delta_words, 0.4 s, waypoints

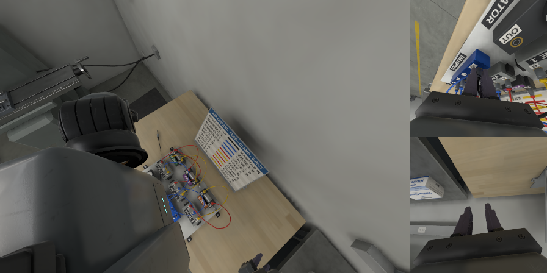R 233 748 -260, 63 73 26, -53 16 83, 31. L -253 894 -2, 44 87 -21, 45 -1 89, 13. Base. Head 68 69. Camera 965, 0 93 36, 100 0 0

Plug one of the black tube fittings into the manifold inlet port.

R left 1 down 1 tipaway 0 L up 4 near 2 tipnear 1 tipright 1 open 18 B500500500 E495500
